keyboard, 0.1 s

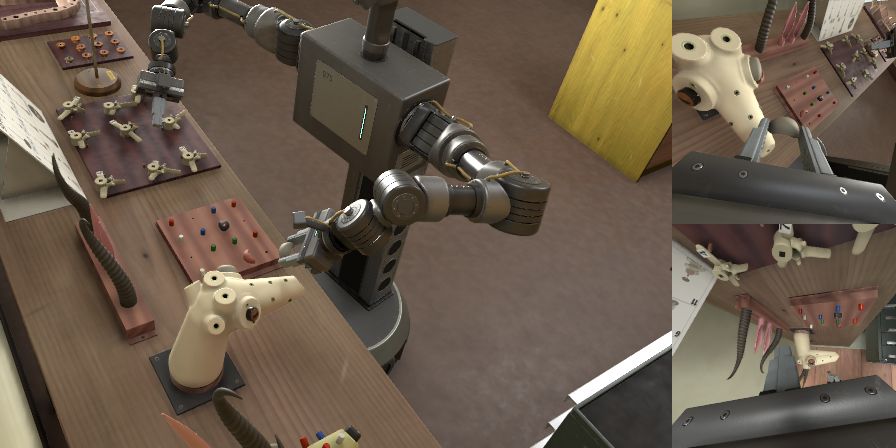R -320 979 1346, 6 51 -86, 92 30 24, 0. L 33 901 865, -57 74 36, 25 -26 93, 41. Base. Camera 1162, 9 68 72, 99 -13 0

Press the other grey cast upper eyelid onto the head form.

L> a2 f2 s23 e2 j3 x9
